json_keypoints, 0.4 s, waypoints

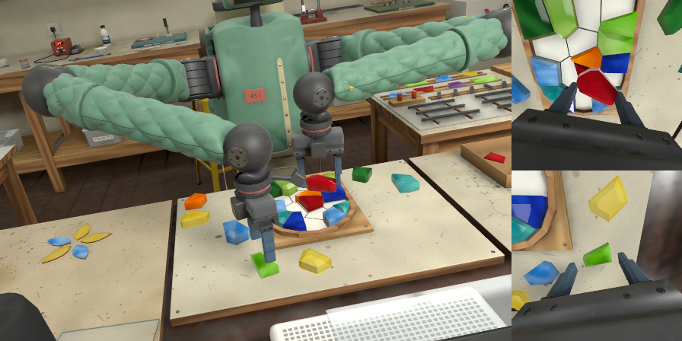R 816 -127 858, 0 0 -100, 98 20 0, 75. L 647 37 885, 0 0 -100, 20 98 0, 68. Camera 1546 -165 1371, -90 6 -43, 13 98 -13
{"right": {"points": [815.9, -127.0, 978.3, 768.9, -136.7, 858.4, 862.2, -117.5, 858.1]}, "left": {"points": [646.4, 36.8, 1004.8, 655.7, 79.8, 884.8, 637.7, -6.5, 884.9]}}

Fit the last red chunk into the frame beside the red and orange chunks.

{"right": {"points": [815.8, -127.5, 978.1, 768.8, -137.2, 858.2, 862.2, -118.1, 857.9]}, "left": {"points": [631.5, -16.6, 996.5, 631.1, 21.9, 876.3, 632.1, -56.2, 876.7]}}
